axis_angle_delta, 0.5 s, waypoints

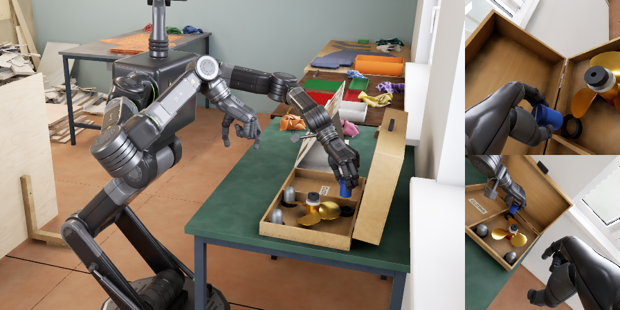R 392 -238 1081, 0 0 -100, 97 23 0, 41, tips 15 8 124, 15 85 126, 6 43 74, -10 40 66, -21 39 60. L 643 2 910, 30 4 -95, -69 70 -19, 30, tips 15 -24 124, 24 -69 125, 6 -69 125, -10 -42 56, -22 -41 52. Base. Camera 858 -1474 1556, -34 87 -36, 93 38 2

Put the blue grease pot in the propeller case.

right position: 0.0 0.0 0.1; rotation: -0.55 -0.81 0.19 0.1; gripper: 4.2; thumb: -0.1 -0.1 0.0; index: 0.0 0.0 0.0; middle: 0.0 0.0 0.0; ring: 0.0 0.0 0.0; little: 0.0 0.0 0.0
left position: 0.4 0.2 -1.6; rotation: -0.24 -0.97 0.05 0.3; gripper: 1.5; thumb: 0.2 -1.7 -0.4; index: -0.1 0.9 -0.2; middle: 0.0 0.6 -0.2; ring: 0.0 0.0 0.0; little: 0.1 0.1 0.1
base: 0.0 0.0 0.0
